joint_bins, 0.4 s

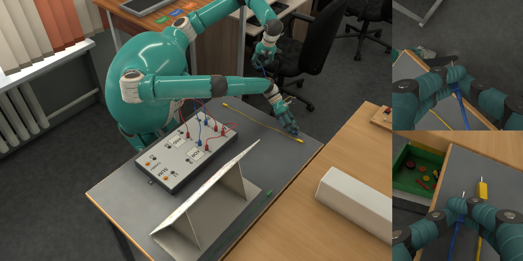R joints 117 6 -110 51 -118 73 -7, 680 39 22, 71 -35 -62, -13 -92 36, 0, tips 0 -7 143, 12 -3 141, -12 12 147. L joints 128 69 -96 98 -63 101 71, 449 240 182, -22 19 -96, 94 32 -15, 0, tips 0 9 144, 12 1 143, -12 -12 147. Torso joints 432. Base. Camera 755 -1086 1109, -32 63 -71, 91 40 -5

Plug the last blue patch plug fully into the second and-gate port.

145 140 156 129 168 155 108 0 128 115 137 128 137 134 128 136 133 126 141 135 147 124 112 122 0 128 128 128 128 128 128 128 128 128 128 128 128 128
